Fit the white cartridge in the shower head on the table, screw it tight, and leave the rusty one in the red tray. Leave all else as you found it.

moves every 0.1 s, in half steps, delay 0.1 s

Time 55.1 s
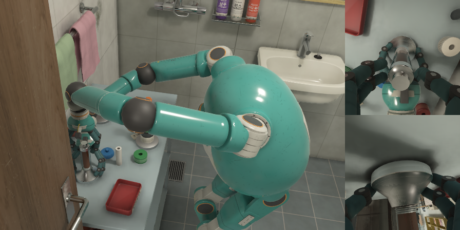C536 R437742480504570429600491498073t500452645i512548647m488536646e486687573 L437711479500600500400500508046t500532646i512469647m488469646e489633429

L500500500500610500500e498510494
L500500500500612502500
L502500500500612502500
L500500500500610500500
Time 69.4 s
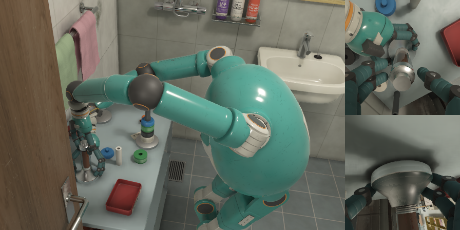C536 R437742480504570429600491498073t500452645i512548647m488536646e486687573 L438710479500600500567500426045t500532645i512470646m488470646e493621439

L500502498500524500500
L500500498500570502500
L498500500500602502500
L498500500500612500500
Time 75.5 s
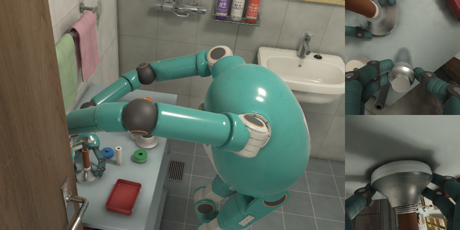C536 R437742480504570429600492498073t500452645i512548647m488536646e486687573 L427723454498600502553503415029t500524644i512477646m488478646e490632426

Lt500509501i500490501m500490501
hold
Lt500505501
Li500498500
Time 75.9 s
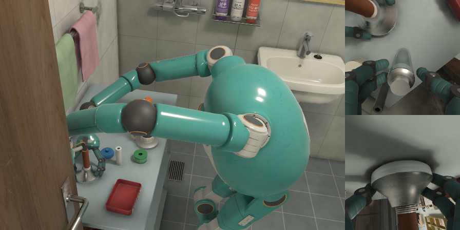C536 R437742480505570429600491498073t500452645i512548647m488536646e486687573 L427725454498600502553502415044t500532645i512470647m488470646e490633426

Lm500499500
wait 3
L500496500
L500478500
L500456500t500496500i500504500m500504500
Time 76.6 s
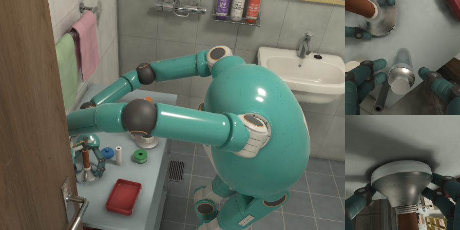C536 R437742480505570429600491498073t500452645i512548647m488536646e486687573 L427723454498600502553502415048t500533645i512468647m488467647e490632426

L502438504i500505500m500505500
L505432514t500496500m500505500
L517448545500500498500t500493499i500506499m500506499
L530470576498500498500t500498500i500501500m500502500
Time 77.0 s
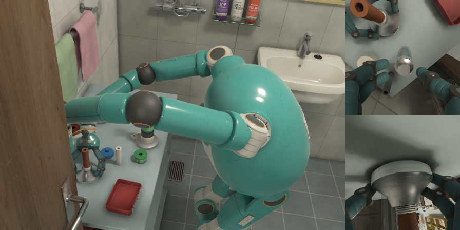C536 R437742480504570429600492498073t500452645i512548647m488536646e486687573 L428710456498600502553503416040t500530645i512472647m488472647e492626426

L535484591496500498500t500493499i500506499m500506499
L532490587498500498500t500502500i500499500m500499500
L525494566
L517496543500500498500t500503501
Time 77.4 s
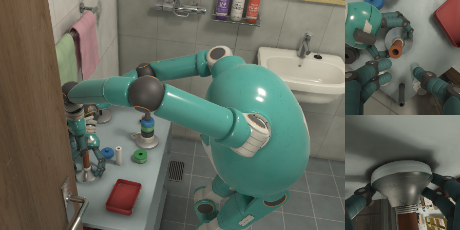C536 R437742480504570429600491498073t500452645i512548647m488536646e486687573 L435707475499600500553501415033t500526645i512475646m488475646e493621435

L509498521
L502500506
hold
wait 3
L502516498t500498499i500501500m500501500
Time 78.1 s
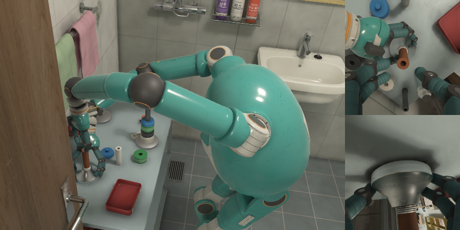C536 R437742480505570429600491498073t500452645i512548647m488536646e486687573 L437707479500600500553500415037t500528646i512473646m488473646e494620439

L504534498t500494499i500503500m500503500
L504544498t500498500i500501500m500501500
L500544498t500494499i500504499m500504499
L500542498t500497501i500504501m500504501
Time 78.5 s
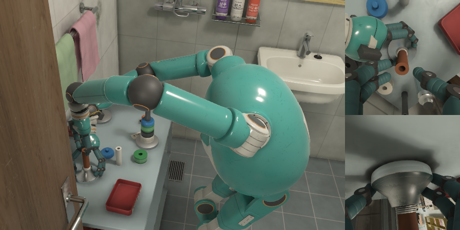C536 R437742480504570429600491498073t500452645i512548647m488536646e486687573 L437712478500600500553500415032t500524645i512475646m488475646e493622439

L500536500t500496501
L500522500t500497501i500503501m500503501
Lt500495500i500505500m500505500
Lt500494500i500506500m500506500
